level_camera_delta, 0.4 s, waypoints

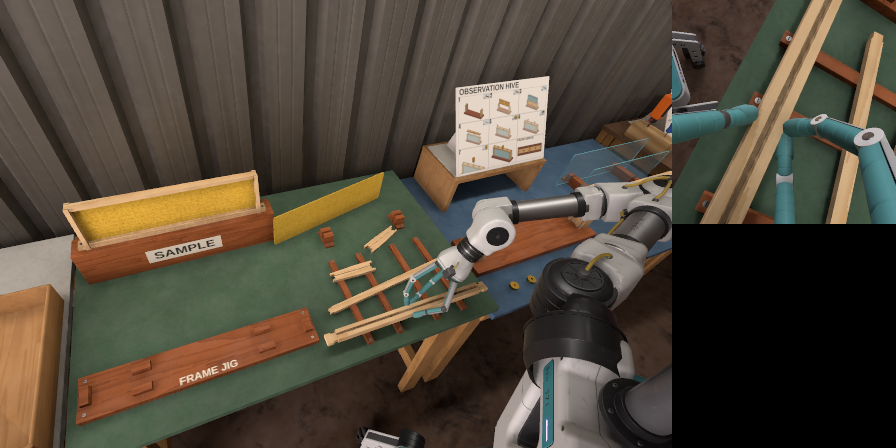R 272 826 508, -48 85 -19, -36 0 93, 13, tips 0 -31 198, 3 2 200, -3 3 199. Base. Camera 901, 7 73 68, 100 -9 0

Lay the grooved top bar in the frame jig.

R344456462500500500548t500538487i452471465m548472466 B500500500
